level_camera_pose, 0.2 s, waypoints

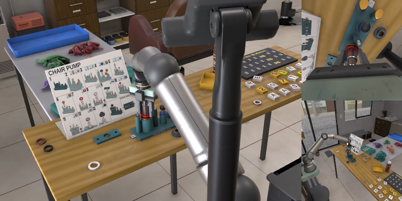R -66 767 1213, 0 100 -1, 87 0 -49, 41. Base. Camera 861, -3 51 86, 100 6 0
R484692553500600499587500451041 B500500500

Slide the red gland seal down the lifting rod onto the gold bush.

R484693553500600499587500451040
